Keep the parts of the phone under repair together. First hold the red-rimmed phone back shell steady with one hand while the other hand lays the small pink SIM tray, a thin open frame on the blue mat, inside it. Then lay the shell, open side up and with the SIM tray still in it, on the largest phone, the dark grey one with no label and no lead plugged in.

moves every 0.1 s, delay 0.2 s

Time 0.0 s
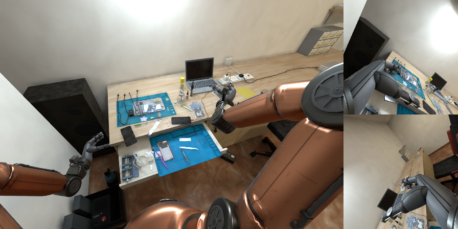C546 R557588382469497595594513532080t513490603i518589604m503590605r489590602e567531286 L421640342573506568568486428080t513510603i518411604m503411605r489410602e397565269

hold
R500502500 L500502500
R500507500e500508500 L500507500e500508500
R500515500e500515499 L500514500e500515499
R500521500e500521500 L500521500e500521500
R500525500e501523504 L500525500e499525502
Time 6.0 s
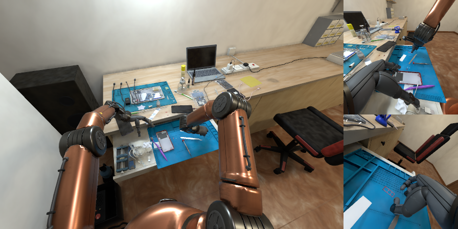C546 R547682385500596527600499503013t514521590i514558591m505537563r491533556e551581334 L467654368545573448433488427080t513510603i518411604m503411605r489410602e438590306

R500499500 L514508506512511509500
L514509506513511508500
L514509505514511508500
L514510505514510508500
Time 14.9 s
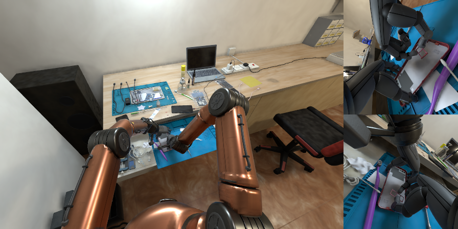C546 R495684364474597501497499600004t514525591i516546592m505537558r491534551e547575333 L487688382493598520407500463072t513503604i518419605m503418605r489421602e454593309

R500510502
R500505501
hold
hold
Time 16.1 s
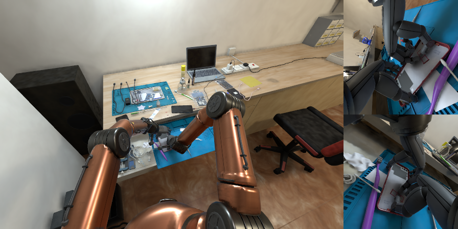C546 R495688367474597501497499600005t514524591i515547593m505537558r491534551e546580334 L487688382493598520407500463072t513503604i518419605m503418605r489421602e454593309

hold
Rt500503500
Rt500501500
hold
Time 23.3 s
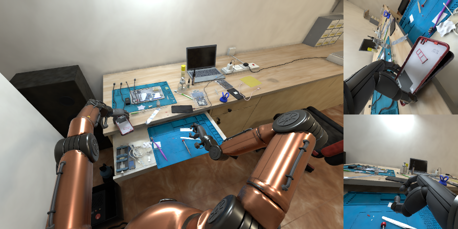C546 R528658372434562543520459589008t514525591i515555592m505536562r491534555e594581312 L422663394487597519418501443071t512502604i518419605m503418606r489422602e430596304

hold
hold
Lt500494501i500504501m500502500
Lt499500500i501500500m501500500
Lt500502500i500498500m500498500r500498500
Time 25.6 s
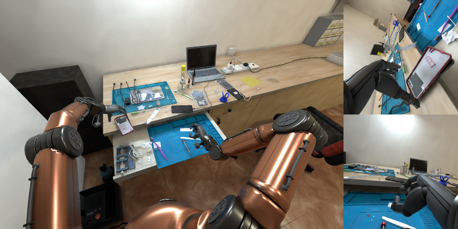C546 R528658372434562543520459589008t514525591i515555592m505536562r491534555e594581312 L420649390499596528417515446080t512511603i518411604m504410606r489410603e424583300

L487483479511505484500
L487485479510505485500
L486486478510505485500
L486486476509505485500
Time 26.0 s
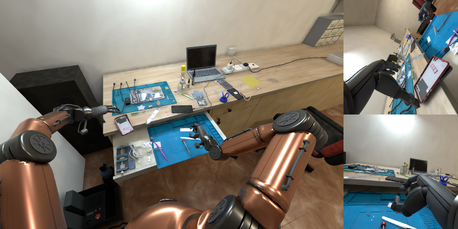C546 R528658372434562543520459589008t514525591i515555592m505536562r491534555e594581312 L416642382520589541420539455080t512511603i518411604m504410606r489410603e411578291

L484485473509504485500
L488489478507503488500
L494495489
hold
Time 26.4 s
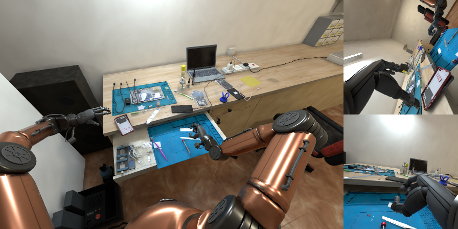C546 R528658372434562543520459589008t514525591i515555592m505536562r491534555e594581312 L410634371543574552429563468080t512511603i518411604m504410606r489410603e401580283

hold
hold
hold
hold
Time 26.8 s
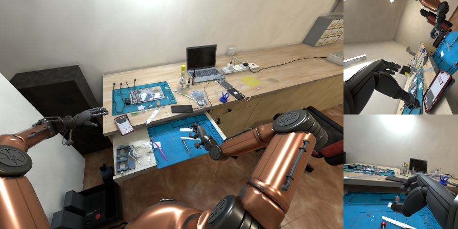C546 R528658372434562543520459589008t514525591i515555592m505536562r491534555e594581312 L410634370545572552431566470080t512511603i518411604m504410606r489410603e400580282

hold
hold
hold
hold
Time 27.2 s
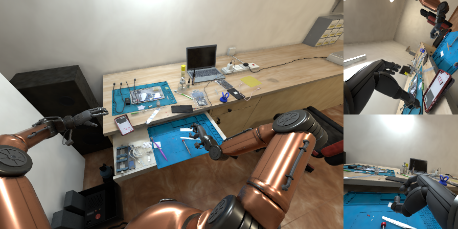C546 R528658372434562543520459589008t514525591i515555592m505536562r491534555e594581312 L410634370545572552431566470080t512511603i518411604m504410606r489410603e400580282

hold
hold
hold
hold
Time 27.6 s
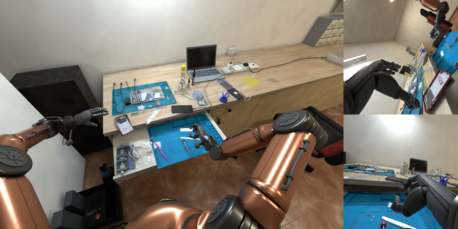C546 R528658372434562543520459589008t514525591i515555592m505536562r491534555e594581312 L410634370545572552431566470080t512511603i518411604m504410606r489410603e400580282

done
